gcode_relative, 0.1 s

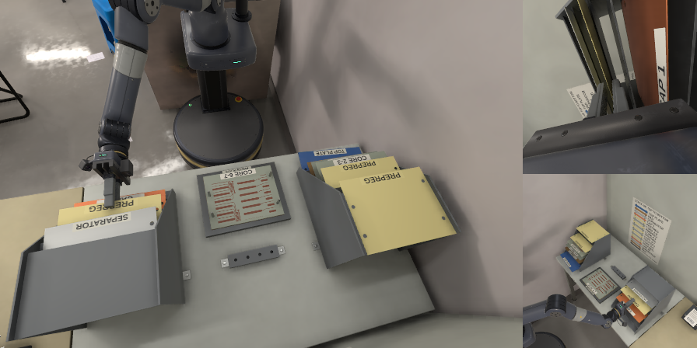R 762 -331 182, 100 -2 0, 0 0 -100, 12. Base. Camera 1041 -71 798, -42 17 -89, 22 97 8

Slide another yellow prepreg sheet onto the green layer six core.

G91 G1 X0.0 Y0.0 Z0.0 A0.0 B0.0 C0.0 S0.0
